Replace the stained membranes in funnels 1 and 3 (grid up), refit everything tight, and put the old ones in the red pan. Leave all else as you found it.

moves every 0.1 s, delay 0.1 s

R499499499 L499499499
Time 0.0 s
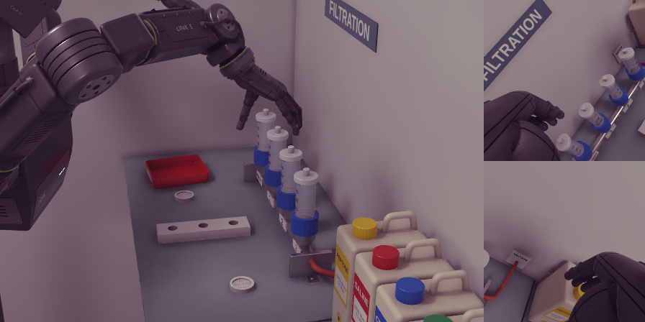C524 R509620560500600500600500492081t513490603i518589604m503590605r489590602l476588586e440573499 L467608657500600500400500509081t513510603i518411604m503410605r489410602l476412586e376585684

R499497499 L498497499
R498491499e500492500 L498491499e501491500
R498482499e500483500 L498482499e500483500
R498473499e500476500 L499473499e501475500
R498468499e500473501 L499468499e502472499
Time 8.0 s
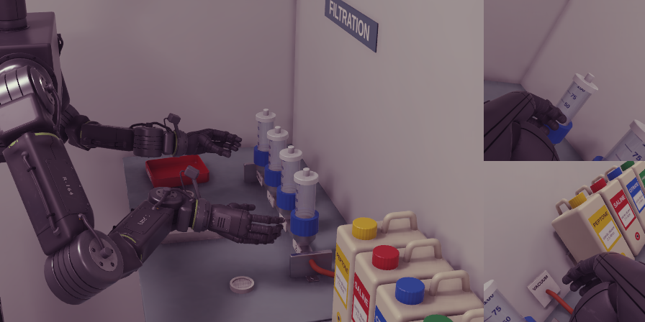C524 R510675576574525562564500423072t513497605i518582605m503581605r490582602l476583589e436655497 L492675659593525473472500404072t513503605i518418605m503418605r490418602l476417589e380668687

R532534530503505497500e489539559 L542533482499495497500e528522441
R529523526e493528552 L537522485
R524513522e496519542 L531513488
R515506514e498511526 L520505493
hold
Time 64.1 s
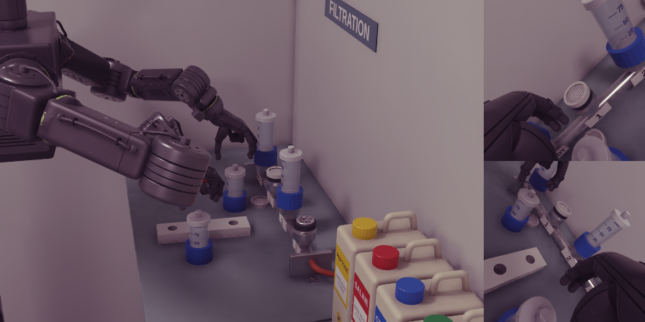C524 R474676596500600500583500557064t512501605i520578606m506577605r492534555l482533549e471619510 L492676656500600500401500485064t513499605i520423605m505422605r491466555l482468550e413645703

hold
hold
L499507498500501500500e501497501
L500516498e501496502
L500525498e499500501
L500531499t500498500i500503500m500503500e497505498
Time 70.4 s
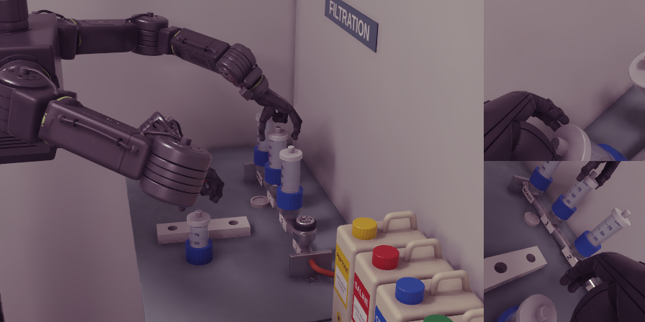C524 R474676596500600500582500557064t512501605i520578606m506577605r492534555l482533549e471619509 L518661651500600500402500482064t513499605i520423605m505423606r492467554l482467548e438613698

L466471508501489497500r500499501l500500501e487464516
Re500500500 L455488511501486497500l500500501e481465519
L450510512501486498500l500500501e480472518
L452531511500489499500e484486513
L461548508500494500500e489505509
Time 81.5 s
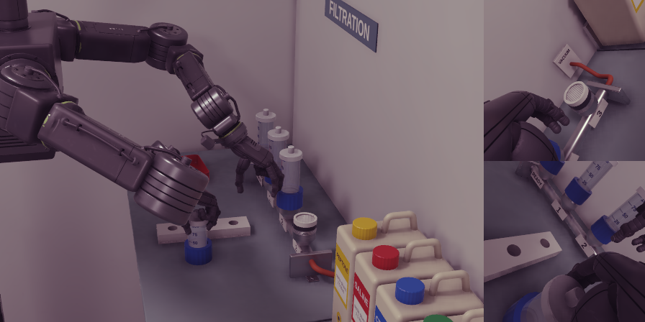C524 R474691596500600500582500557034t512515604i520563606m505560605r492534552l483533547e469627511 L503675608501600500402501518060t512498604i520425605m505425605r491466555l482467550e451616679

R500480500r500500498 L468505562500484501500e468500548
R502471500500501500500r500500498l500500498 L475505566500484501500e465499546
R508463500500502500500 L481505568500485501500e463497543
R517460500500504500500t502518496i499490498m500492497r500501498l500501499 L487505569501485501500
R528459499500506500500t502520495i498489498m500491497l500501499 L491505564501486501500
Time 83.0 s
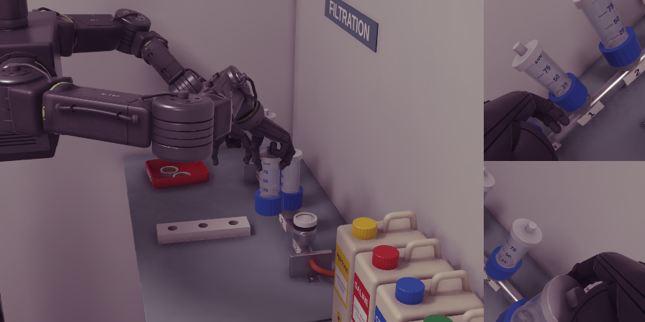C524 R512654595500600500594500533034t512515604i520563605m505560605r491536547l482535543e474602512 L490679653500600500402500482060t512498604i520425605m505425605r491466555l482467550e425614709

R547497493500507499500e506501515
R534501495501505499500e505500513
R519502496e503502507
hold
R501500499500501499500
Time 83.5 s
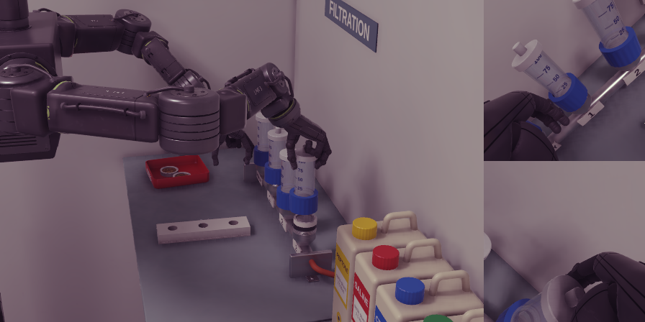C524 R530653593499600500597501524034t512515604i520563605m505560605r491536547l482535543e476601517 L490679653500600500402500482060t512498604i520425605m505425605r491466555l482467550e425615710

hold
R499499499
hold
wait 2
R499506499
R499513498
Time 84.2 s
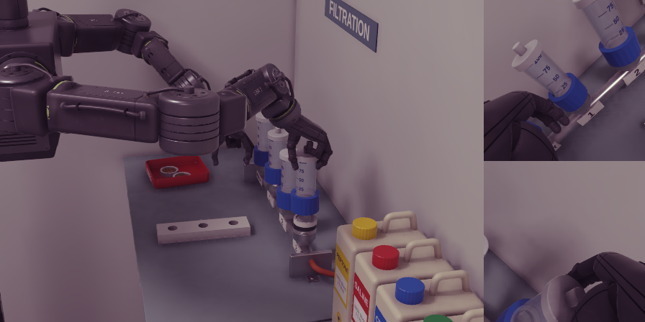C524 R530653593500600500597500524034t512515604i520563605m505560605r491536547l482535543e476602517 L490679653500600500402500482060t512498604i520425605m505425605r491466555l482467550e425614709

R499519498
R499521498
R500521498
R499520499t501516497i499491499m500492498
R499517499t500506499i500497499m500497499
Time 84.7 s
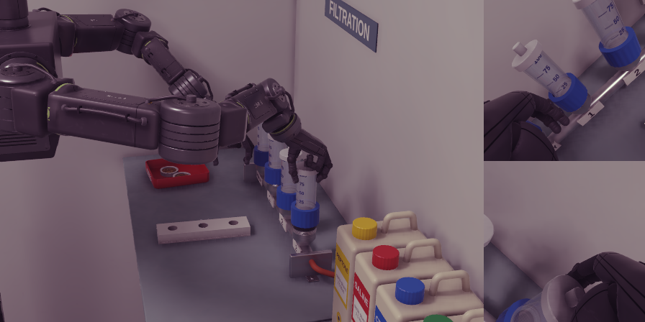C524 R530661592500600500597500524034t512515604i520563605m505560605r491536547l482535543e476605517 L490679653500600500402500482060t512498604i520425605m505425605r491466555l482467550e425614709

R498513499t500499500i500501500m500501500
R498508499t500499500i500501500m500501500
R499504499t500499500i500502500m500502500
Rt500498500i500502500m500502500
Rt500495500i500505500m500507500r500499501l500500501
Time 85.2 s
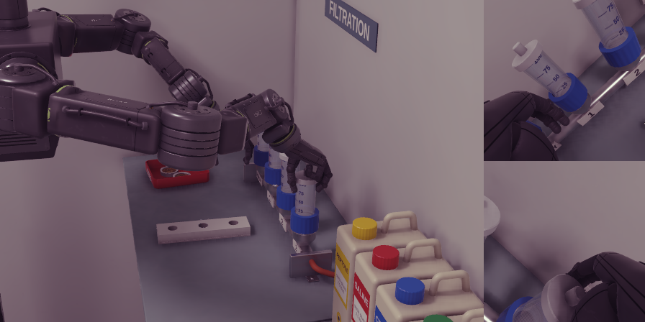C524 R530666592500600500597500524038t512513604i520566606m506562605r491536547l482535543e476608517 L490679653500600500402500482060t512498604i520425605m505425605r491466555l482467550e425614709

R499500500t500490500i500510500m500512500
Ri500508500r500500504l500499503
Rt501495500r500499504l501497504
Rr500499506l501499505
R499496499t500497500i500503500m500503500
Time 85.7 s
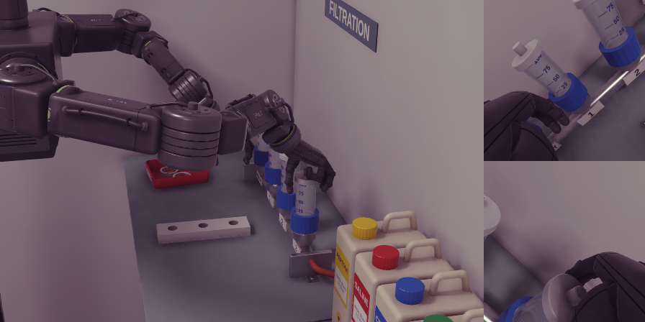C524 R530666592500600500597500524059t512503605i520575606m506574605r491534551l482533546e476608518 L490679653500600500402500482060t512498604i520425605m505425605r491466555l482467550e425614709

R499491499r500500503l500500502
R499480499l500500501e501487500
R499470500r500500501l500500501
R498463500
R498462500
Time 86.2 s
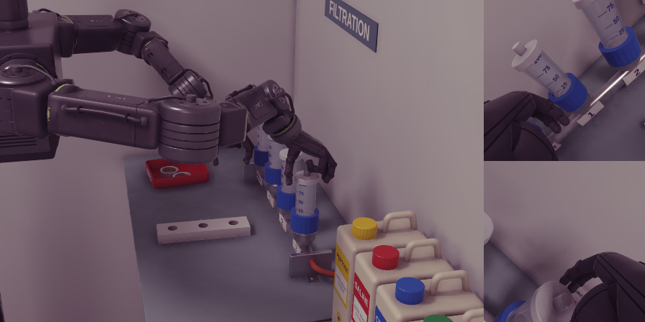C524 R530661592500600500597500523064t512501604i520578606m506577606r491534555l482533549e476605517 L490679653500600500402500482060t512498604i520425605m505425605r491466555l482467550e425615710

R498472500
hold
hold
hold
hold
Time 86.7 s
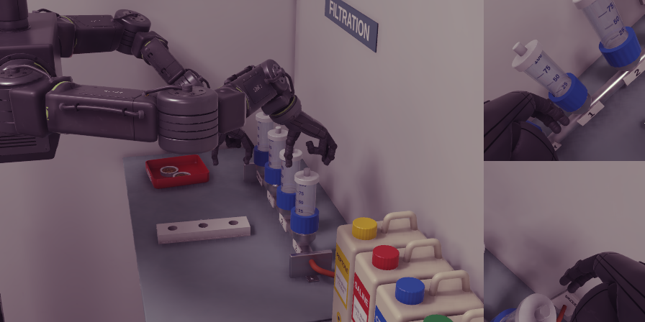C524 R530651592500600500597500524064t512501604i520578606m506577606r491534555l482533550e476601517 L490679653500600500402500482060t512498604i520425605m505425605r491466555l482467550e425615710

R499499499
Lt500501500i500498500m500499500r500500501
Lt500505500i499493500m500495500r500502510l501501503
Lt500510500i498489500m499490501r499493531l501499522
Lt500511499i498490499m499488500r497463545l498480539
Li499494499m499491500r498443533l493450532
Lm499495499r499457514l493450513
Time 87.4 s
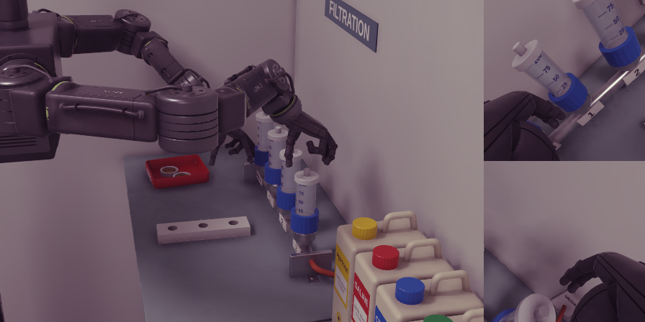C524 R530651592500600500597500524064t512501604i520578606m506577606r491534555l482533550e476601516 L490679653500600500402500482081t512509604i518412605m504414606r489447598l481459584e425615710

Lr501476499l497470498
Ll500488496
Lr500495499
Rt500499500i500502500m500501500r500500501 Ll500496498
Rt500496500i499506500m499504500r500498510l501498505 Ll500497498
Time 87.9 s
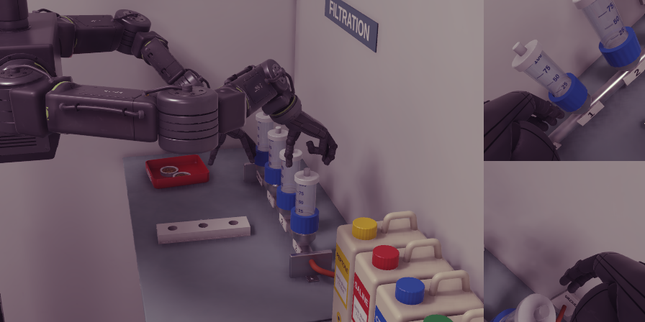C524 R530651592500600500597500524064t512501604i520578606m506577606r491534555l482533550e476601516 L490679653500600500402500482081t512510603i518411604m503410605r490411602l476415587e425615710

Rt500492500i498507500m498508500r499506532l501500522 Ll500498499
Rt501491499i498506499m498510500r496537545l498520538
Rt501493499i499505499m499508500r498557533l493550531
Rl494552512
Rr501520500l497531498
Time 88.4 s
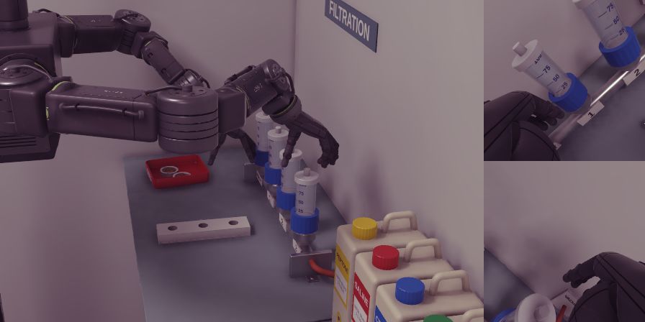C524 R530651592500600500597500524081t513490604i518586605m504588606r489576604l478565592e476601516 L490679653500600500402500482081t512510603i518411604m503410605r489410602l476412586e425615710

Rr501508499l500513495
Rt500507501i500497500m500498499r500499499l500500501 L499500500500499499500t500498501i500503501m500503500r500503500l500502501
R498501496504503499500i500495500m500496499r500497499 L500501499498496497500t500496501i500505501m500505500r500505500l500503502
R498503492508506498500i500496500m500495500l500499501 L501503498495492495500t500495501m500506500r500505500
R497506488513509496500i500500499m500495500r500497500l500499501 L501505497492488493500t500495501i500504500m500505500r500505500e499509498
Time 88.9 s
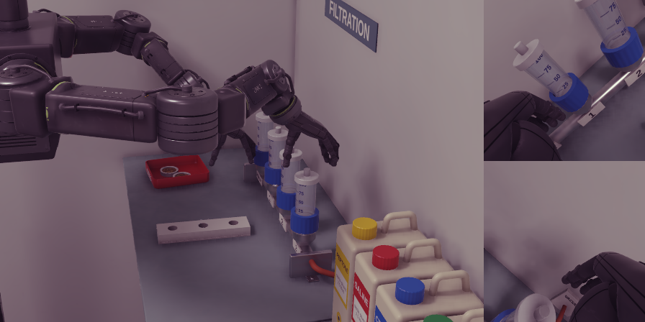C524 R530651592500600501597500523077t513495604i518582606m504587605r489586602l476584588e476601516 L490679653501600499402501481081t512509604i518414605m503413605r490413602l476414587e424615710

R497509485516511495500t499501500i500503498 L501506496491485491500l500503502e498513498
R496511485518512495500i500503498r500498500 L502506496490483489500e497516498
R496513485519513495500t500503500i500507498 L502507496489482487500e497518497
R496514486520514494500t500500501i500504498 L502507497488482486500
R495515488520514494500t500499500i500504498 L502507498488483486500i500502500m500501500
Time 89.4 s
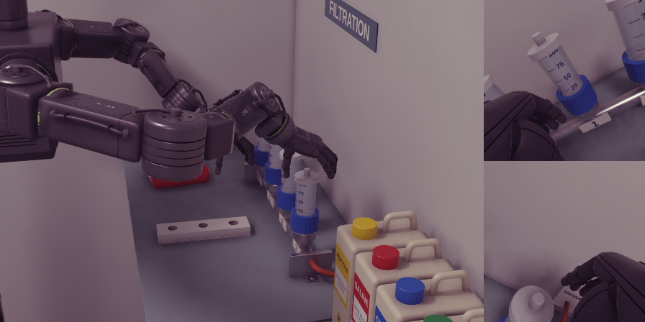C524 R530655587509596525599489504071t513498604i518581607m504582605r490582602l476583589e471607506 L492681651517598487410510458072t513503605i518418605m503418605r490417602l476418589e423620709

R494516489520513494500t500499500 L502507499488483486500t500492501i500506501m500504500
R494516491520513494500 L502506500488484486500t500499500i500501500m500501500
R494517491519513494500 L502506500488484485500t500501499i500498500m500499500
R494518493519514493500 L502506501488484484500
R493519494519514493500 L502505502488485484500
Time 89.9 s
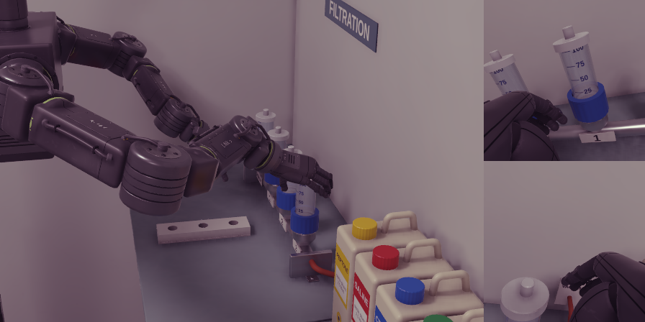C524 R528662583524585548597483481071t513497605i517580607m504582605r490582602l476583589e465617498 L494684651541589478426518435070t512501605i518419606m503419605r490418602l476418589e421629708

R492519495519514493500 L502505502488486484500
R492520496519514493500 L502505502488486483500
R491521497519514493500e489528501 L503505502487487483500e489527491
R490521499519514492500 L503504503487487483500e484532489
R490521499519514492500 L504504504487488483500e479535487
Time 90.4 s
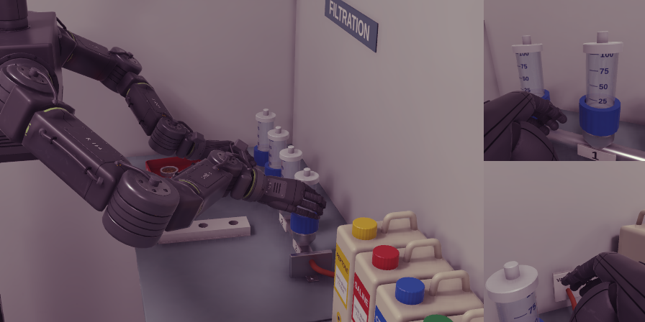C524 R526670582542566562589483457071t513497605i517580607m504582605r490582602l476583589e459629496 L497686651565572474445520419072t512503604i518419606m503418605r490418602l476418589e417638705

R489521501519514492500e484538510 L504503504487488482500e477536484
R488521501519514493500e478545513 L504503504486489482500e477536482
R487522502519515493500e473551516 L504503504486489482500e477535480
R487523502518515493500e470552520 L505503504485490482500e477534478
R487523503518515492500e468550524 L505502504485491482500e478532475
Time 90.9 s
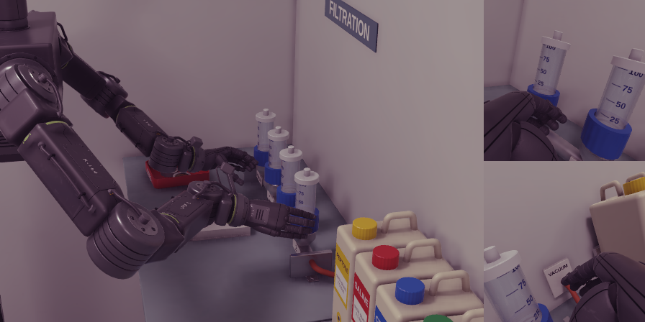C524 R523678582561544566576489436071t513497605i517580607m504582605r490582602l476583589e452644500 L500686653584548475464514408072t512503604i518419606m503418605r490418602l476418589e408653699

R487522505517515492500e466547528 L507502504485492483500e480530472
R492519508515514493500e465545534 L511501502486493485500e486527470
R498515511513511495500e466542539 L516501500488494488500e490527464
R507511512508508497500e474533539 L520501497492496492500e496524464
R512507512505505498500e484523534 L521501496e502518468
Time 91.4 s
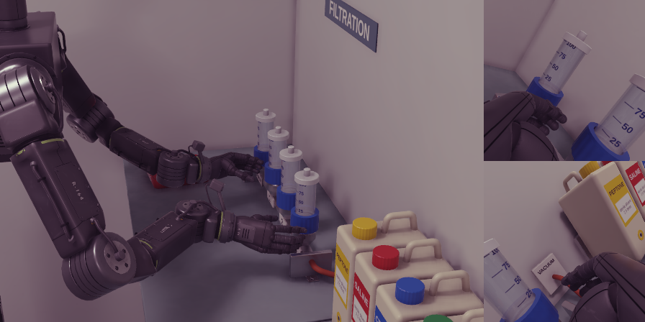C524 R521685585576523561563498422071t513497605i517580607m504582605r490582602l476582589e438664512 L505686654594524477476502403072t512503604i518419606m503418605r490418602l476418589e401665687

R510503509e493513523 L516500496e504511478
Le504505488
hold
hold
hold
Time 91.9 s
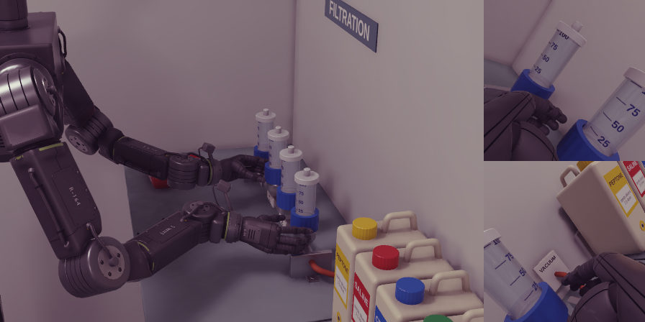C524 R524686588578521559560500420071t513497605i517580607m504582605r490582602l476582589e434670521 L510686653595521477477500403072t512503604i518419606m503418605r490418602l476418589e401670679

hold
hold
hold
R499499501
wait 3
R507500491e499500499 L497499489e499506488
R515499485e497502500 L498499479e497511477
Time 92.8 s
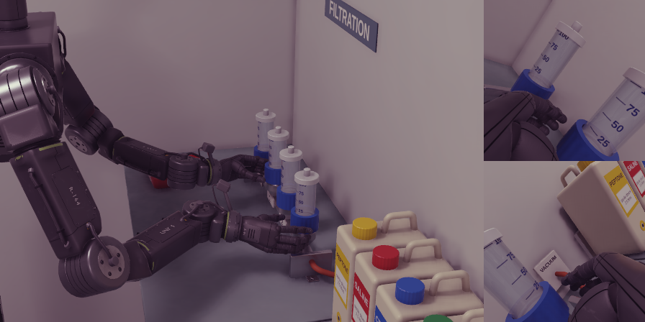C524 R524686588578521559560500420071t513497605i517580607m504582605r490582602l476582589e434670521 L510686653595521477477500403072t512503604i518419606m503418605r490418602l476418589e401670679

R520499494e497506514 L509499480e502512468
R521499510e498510531 L522499489e509510466
R524499522e500510544 L533500495e518505467
R525500526t502506501e502508548 L537500497i501507501m500505501
R513501526t502507501e500506540 L530500506500500500500i501508501m501507501
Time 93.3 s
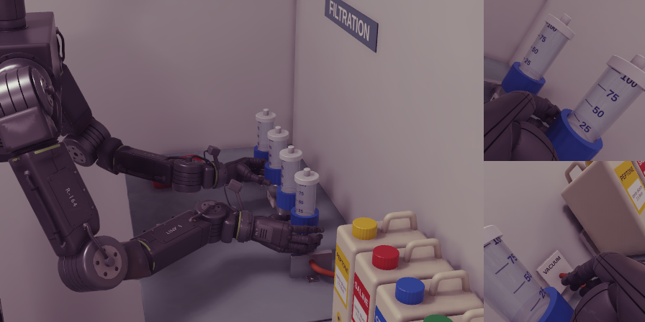C524 R531686590578520559561500420077t511492603i517580607m504582605r490582602l476582589e433672528 L515686648595521478478500403077t512503604i517413604m503413604r489417602l476418589e403674668

R496500523t502508502 L517499516i500508502m500505501e509498497
R481500511t501507501 L498498520m500501500e489504499
R471499499t500502500i500503498 L481498519i500501501m500499500e473510496
R463498493t500499500i500500499 L469498520i500498500e462512493
R464498489t499497500i500500498 L465499518i500497499m500499500e462510495
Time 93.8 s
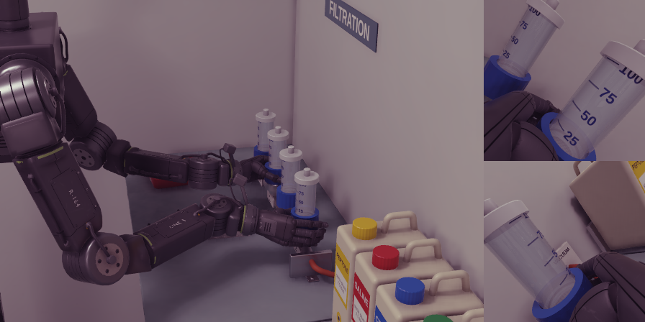C524 R531687595578521559560500420071t513500605i518585606m504582605r490582602l476582589e429675536 L521687652595521478477500403071t512504604i518421606m503420605r489418602l476418589e404674664

R485498477e478504487 L470499495t500498501e473507492
R510499467i501499498e486503494 L479500470t500496502e486505484
R524500478i500498500e499501507 L499500467t500498501
R526501499e514498515 L519500478t500499500
R525500517i500498501e524496522 L532500491
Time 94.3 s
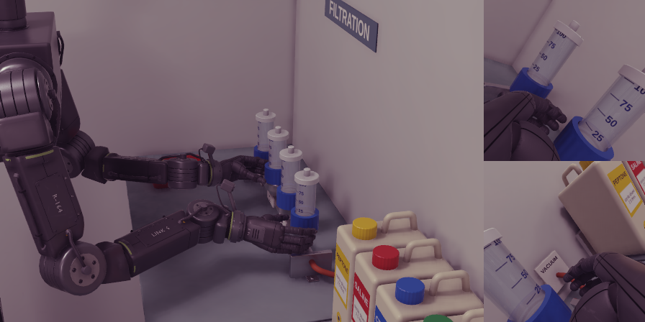C524 R527686587578521559560500420073t512497605i518584604m504582605r490582602l476582589e422676532 L511686650595521478478500403072t512503605i518418605m503419605r489418602l476418589e394677660

R525499525 L536500496
R513500526t501507501 L529499505i500506502m500505501
R496499524t501508501 L517499516i500506502m500504501
R481499512t501508501 L498498520i500506502m500501500
R471498499t500502501 L481498520i500503501
